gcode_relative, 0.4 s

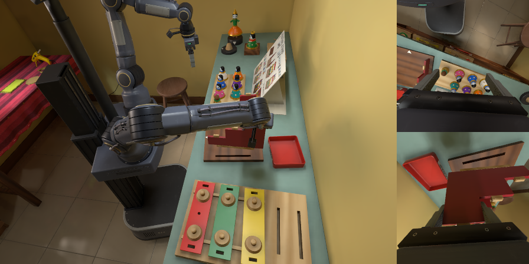R 576 -227 1022, 18 54 -82, -95 32 0, 78. L 381 249 1082, 0 0 -100, 0 100 0, 110. Base. Camera 362 -833 1670, -1 69 -72, 99 -11 -12

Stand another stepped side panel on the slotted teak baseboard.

T1 G91 G1 X-6.1 Y14.5 Z-42.4 A-0.1 B0.1 C6.6 S66.3
